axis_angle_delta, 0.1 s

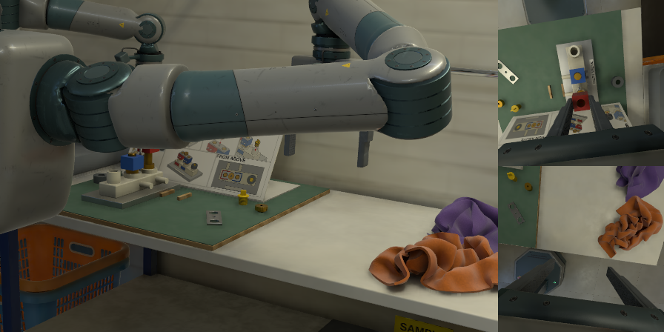R 417 -434 220, 0 0 -100, 0 -100 0, 128. L 652 132 137, 0 0 -100, 0 100 0, 38. Base. Camera -775 -967 495, 84 49 -23, 51 -86 4

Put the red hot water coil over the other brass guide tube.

right position: 0.0 0.0 0.0; rotation: -0.78 -0.62 0.05 0.1
left position: -0.1 0.0 -0.6; rotation: -0.85 -0.52 -0.06 0.1; gripper: 0.0
base: 0.0 0.0 0.0
